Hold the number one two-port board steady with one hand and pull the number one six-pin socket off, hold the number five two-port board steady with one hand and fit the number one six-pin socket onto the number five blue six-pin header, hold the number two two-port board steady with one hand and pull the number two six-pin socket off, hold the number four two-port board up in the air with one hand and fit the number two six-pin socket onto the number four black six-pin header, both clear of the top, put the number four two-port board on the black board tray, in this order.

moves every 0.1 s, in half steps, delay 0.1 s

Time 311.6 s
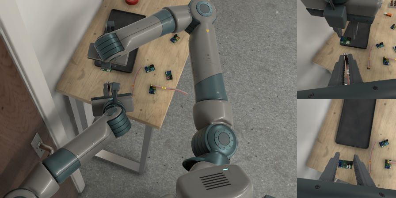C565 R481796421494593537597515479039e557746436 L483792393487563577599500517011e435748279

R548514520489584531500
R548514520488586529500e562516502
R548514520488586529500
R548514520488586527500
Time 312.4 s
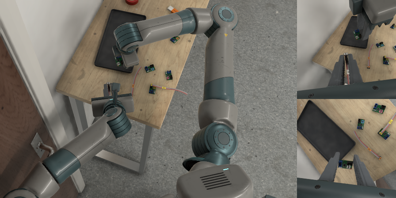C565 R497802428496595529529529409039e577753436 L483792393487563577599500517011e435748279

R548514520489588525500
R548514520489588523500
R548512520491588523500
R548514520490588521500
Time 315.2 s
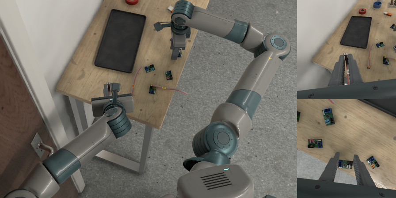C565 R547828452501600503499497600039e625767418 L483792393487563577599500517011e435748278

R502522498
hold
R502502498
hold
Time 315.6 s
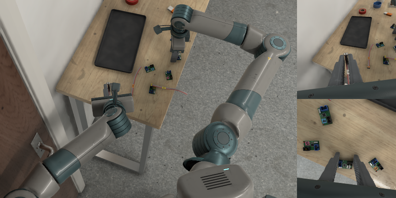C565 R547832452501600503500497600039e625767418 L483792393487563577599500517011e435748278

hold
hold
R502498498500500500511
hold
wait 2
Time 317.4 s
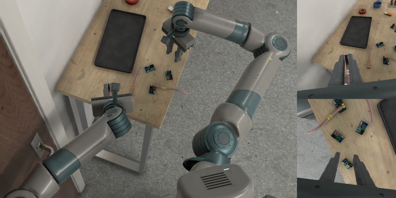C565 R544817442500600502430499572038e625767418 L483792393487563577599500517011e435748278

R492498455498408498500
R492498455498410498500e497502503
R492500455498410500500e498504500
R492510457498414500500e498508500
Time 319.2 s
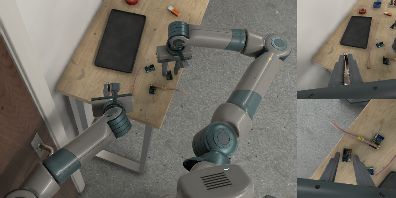C565 R542828429500600500401500484038e625767418 L483792393487563577599500517011e435748278

R499520496
hold
R502504498
hold
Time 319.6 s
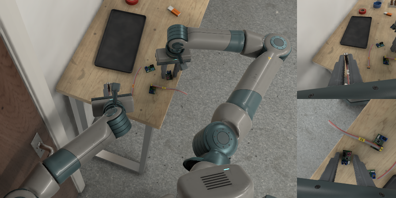C565 R541832428500600500401500484038e625767418 L483792393487563577599500517011e435748278

hold
R502498498500500500462
hold
hold
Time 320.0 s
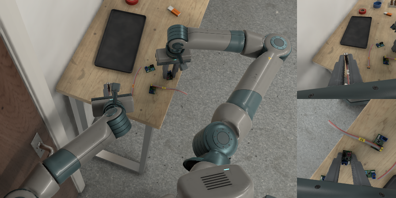C565 R541832428500600500401500484024e626767418 L483792393487563577599500517011e435748278

hold
R502484498
R500456498e497508503
R491428496502486500500
R476408495504466501500
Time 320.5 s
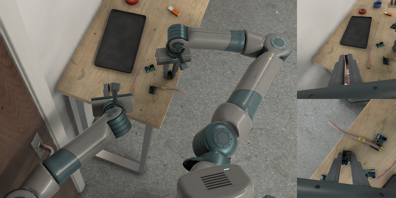C565 R542830428500600500401500484024e626767418 L483792393487563577599500517011e435748278

R461414492508442498500
R449434491510426498500
R442456490512416497500
R439470491512412497500e442482534
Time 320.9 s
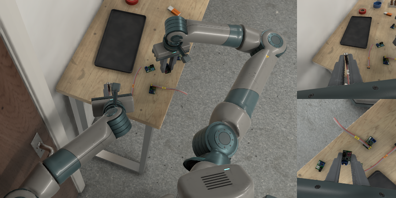C565 R538818428499600503407500465024e620765422 L483792393487563577599500517011e435748278

R439472491513412495500e438486533
R439472491513412495500
R440472489513412493500
R440474489512412491500
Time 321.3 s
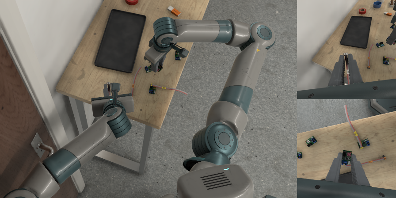C565 R526812427499600510439507421024e610763427 L483792393487563577599500517011e435748278

R440474489514412491500
R441472491514412489500
R441472491516414488500
R439472491515414486500
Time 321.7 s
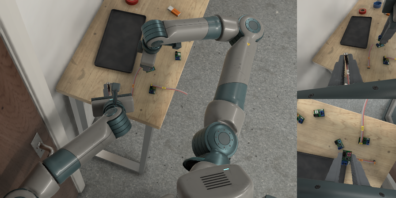C565 R518809426498599515479515403024e599759431 L483792393487563577599500517011e435748278

R438472489515414484500
R438472489514414482500
R440472489516414480500
R440472489516414480500e428472510
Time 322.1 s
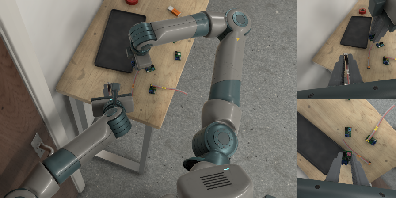C565 R506804424497597523534523409024e587755434 L483792393487563577599500517011e435748278

R440472489516414478500e426474509
R441472491516414478500e431472505
R441472491517416476500 L499496506
R441472491517416476500 L497496521
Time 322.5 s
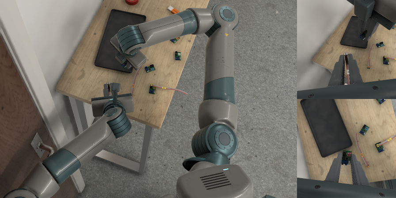C565 R496800423496596529575522438024e576751436 L483792393487563577599500517011e435748279

R440472489517416474500 L494496538
R440472489516416472500 L493496549500502500500
R444478480516422472500 L493498549
R453488465515432474500 L494502536
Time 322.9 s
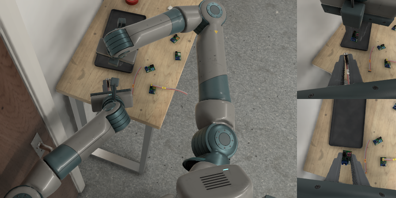C565 R486796422494593535597513481024e564747436 L482792398487563576599500517011e437748281

R469498454512450481500 L497506521502500500500
R486508448508470488500 L500506508
R499510457503486495500 L500504502
L502502500
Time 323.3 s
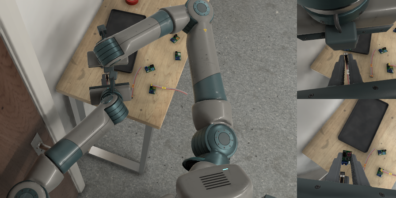C565 R480795417494591540599501512024e554745435 L481793403487563576599500516011e438749284

hold
hold
hold
hold
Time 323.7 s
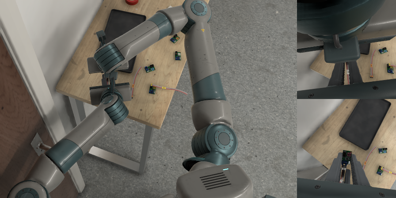C565 R480796413494591540599500516024e552745435 L481794404487563577599500516011e439750284

L500496500
L501494504
L501496506
L503500503
L502502502
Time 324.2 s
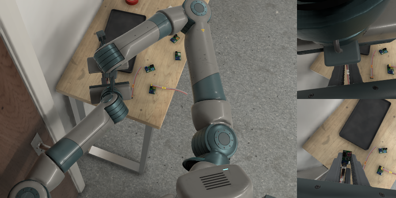C565 R480796413494591540599500516024e552745435 L481793405487563577599500516011e439749284

L502502500
hold
L502500498
hold
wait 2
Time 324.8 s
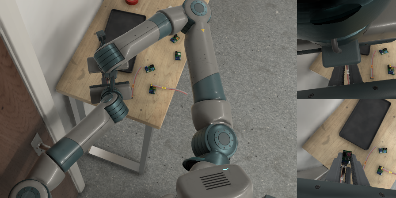C565 R480796413494591540599500516024e552745435 L481794405487563577599500516011e439750285

hold
L502500498
L502502500
L500504500
L500506502
L500506502
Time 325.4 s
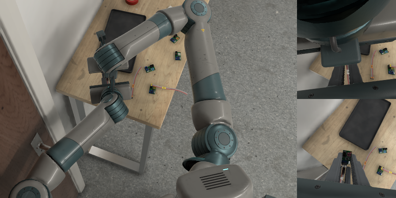C565 R480797413494591540599500516024e552745435 L481795406487563577599500516011e439750285

L502506500499498506500
L502506500498494511500
L502504500497494513500
L502504500
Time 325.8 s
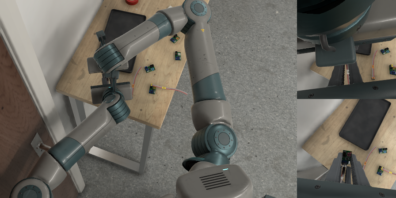C565 R480797413494591540599500516024e553745435 L481795406484562577598503518011e440750286

L500504500499502494500
L498504498502508483500e481530482
Re500492498 L498502498
L500502498501504494500
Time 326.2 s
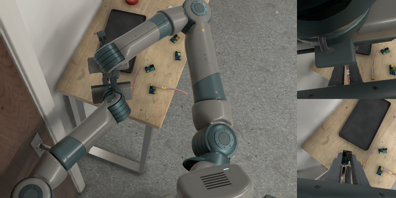C565 R480797414494591540599500516024e553745435 L481796406487563577599501517011e440750286

R501492494
L504502499498498502500
hold
hold
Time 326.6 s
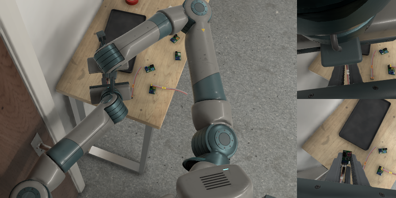C565 R480797413494591541599500516024e553744435 L481796406488562577599500516011e439752285

hold
L500504500497498507500
L500504502497494513500
L501504504497494513500
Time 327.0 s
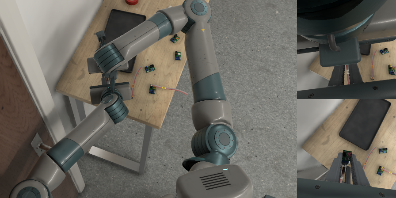C565 R480797413494591541599500516024e553744435 L480796406486562577599501517011e439752285

L501506504
L498506502499502494500
L498506500502508483500
L498506500501510479500
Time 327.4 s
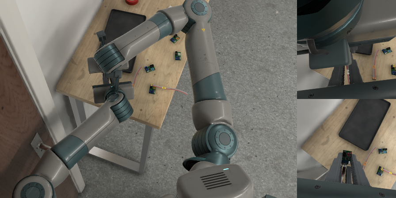C565 R480797414494591541599500516024e553744435 L481796406483563576598504518011e441750287

L498508502
L501508504498498502500
L501508504497492515500
L503508503496490519500
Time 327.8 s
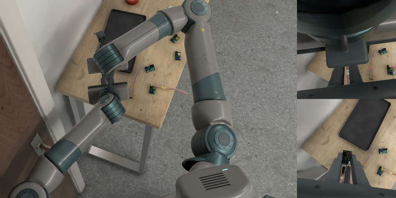C565 R480797414494591541599499516024e553744435 L480796406489563577599498515011e438753284

L500506502496492517500
hold
L498506500
L498506500500504490500
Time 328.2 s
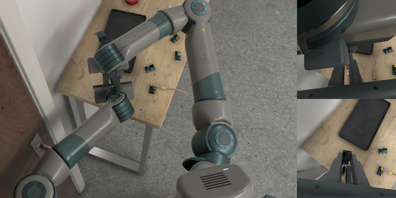C565 R480797414494591541599500516024e553744435 L481796406481562576598507519011e442750288

L498506502501510479500
L498506502503510477500
hold
L500504500500498500500
